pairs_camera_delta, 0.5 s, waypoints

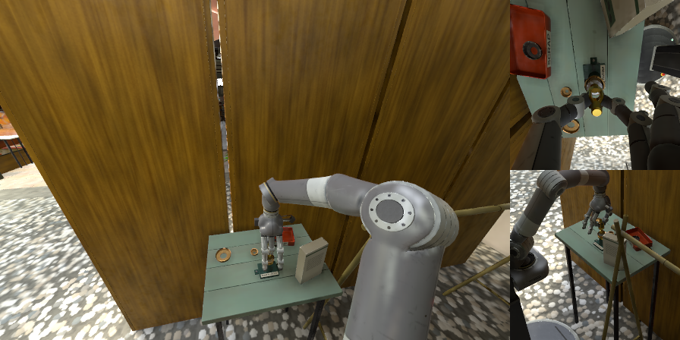R 63 332 745, 0 91 41, 7 41 -91, 11, tips 0 -17 175, 30 94 176, 0 17 177, -30 94 176. Base. Camera 776, 0 -91 -42

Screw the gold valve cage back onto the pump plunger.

position x=-1 y=+20 z=+11 grip=-11 thumb thumb_x=+0 thumb_y=+12 thumb_z=-5 index index_x=+0 index_y=+0 index_z=+0 middle middle_x=+0 middle_y=-18 middle_z=-8 ring ring_x=+0 ring_y=+1 ring_z=+0 | base forward=+0 left=+0 turn_left=+0.0
